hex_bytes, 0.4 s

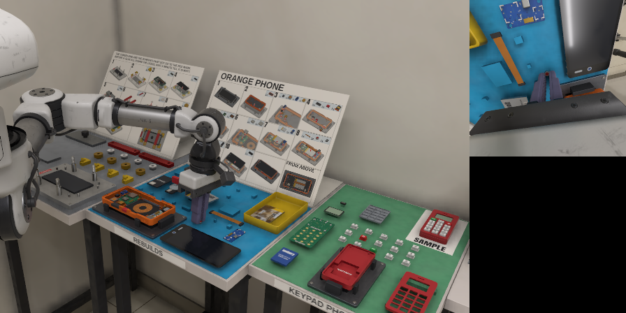R -66 535 905, -9 100 -4, -59 -8 -80, 9. Base. Camera 550, 1 39 92, 100 -3 0

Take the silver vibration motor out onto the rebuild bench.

800800800800800800DBC800800800
